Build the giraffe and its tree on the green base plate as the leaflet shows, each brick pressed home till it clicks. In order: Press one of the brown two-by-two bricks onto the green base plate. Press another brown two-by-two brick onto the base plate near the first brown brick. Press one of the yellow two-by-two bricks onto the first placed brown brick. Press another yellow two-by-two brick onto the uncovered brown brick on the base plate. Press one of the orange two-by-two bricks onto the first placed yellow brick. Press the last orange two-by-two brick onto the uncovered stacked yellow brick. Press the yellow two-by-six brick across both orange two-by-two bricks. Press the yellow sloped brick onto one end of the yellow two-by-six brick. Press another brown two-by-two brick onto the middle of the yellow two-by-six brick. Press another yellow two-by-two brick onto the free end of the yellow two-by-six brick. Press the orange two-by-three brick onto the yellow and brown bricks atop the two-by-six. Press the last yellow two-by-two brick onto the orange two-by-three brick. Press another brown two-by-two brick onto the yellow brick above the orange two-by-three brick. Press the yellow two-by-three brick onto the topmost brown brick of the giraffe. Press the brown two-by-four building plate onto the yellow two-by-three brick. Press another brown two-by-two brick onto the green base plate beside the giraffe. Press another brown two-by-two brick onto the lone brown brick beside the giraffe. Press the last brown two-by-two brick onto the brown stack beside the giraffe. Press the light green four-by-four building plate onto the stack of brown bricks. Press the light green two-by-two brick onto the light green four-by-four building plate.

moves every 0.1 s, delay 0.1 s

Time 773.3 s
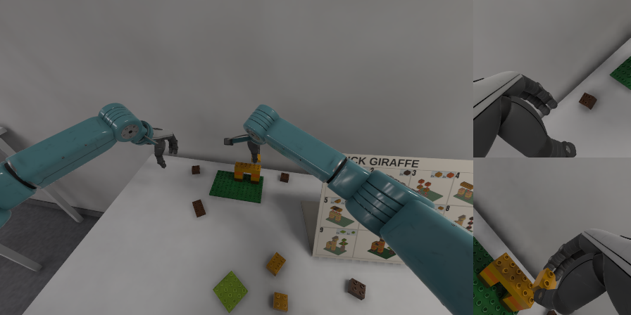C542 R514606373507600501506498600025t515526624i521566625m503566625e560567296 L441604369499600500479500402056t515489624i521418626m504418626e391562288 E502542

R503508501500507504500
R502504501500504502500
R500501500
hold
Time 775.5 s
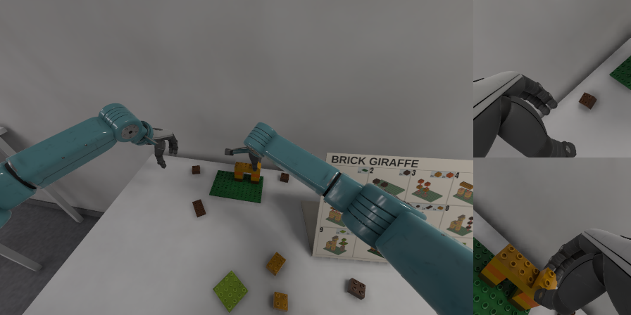C542 R515617374503600503517496598025t515526624i520566625m503566625e560573294 L441604370499600500479500402056t515489624i521418626m504418626e391562289 E502542

R500499500t500499500i500501500m500501500 L517496466498514501500
R500498500t500499500i500501500m500501500 L521496463498516501500
R500497500t500499500i500502500m500502500 L524496461497517500500
R500494500t500498500i500502500m500502500 L526497461497517500500
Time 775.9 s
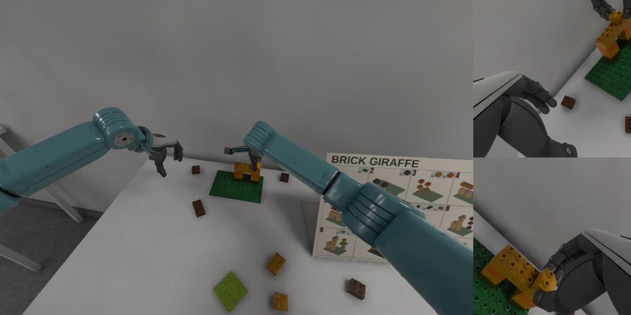C542 R515616374503600502518497598030t515523624i521568626m503568625e559572294 L447602356498600499461499408061t515492624i521415626m504415626e386561284 E502542

R500487500t500493500i500508500m500508500 L527498462497516500500
R502479500t500488500i500513500m500513500e505489504 L528499463497516501500
R511474498t500490500e515489504 L529500464497517500500
R522472496m501507500 L529500464497517500500
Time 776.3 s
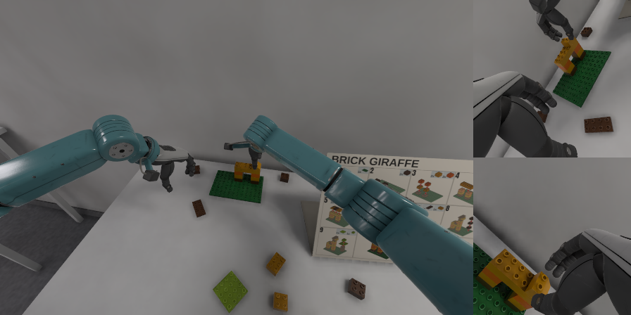C542 R515611374503600502518497598044t515517624i521576626m503575625e560570295 L458601340496600496440495420061t515492624i521415626m504415626e385562283 E502542

R534470494t500498500 L530501464497517500500e506501506
R540466493 L531501466497517500500
R543466492 L531502466497517500500
R543467492 L531502466496517499500
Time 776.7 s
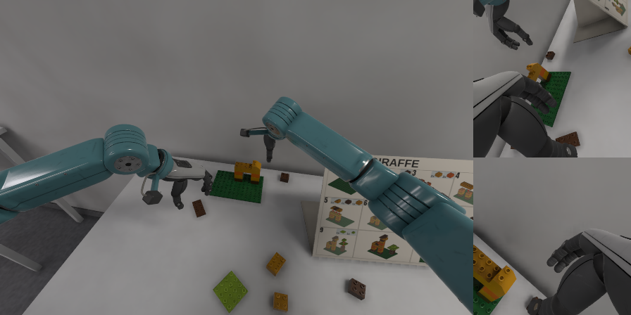C542 R528598371503600503518497598056t515511624i521582626m504582625e573567295 L471601325495600494422492438061t515492624i521415626m504415626e388563285 E502542

R544468492 L531503466496517499500
R546469492 L532504467497517499500
R547471491e534486489 L533505467497516499500
R546474491 L533505468497516499500
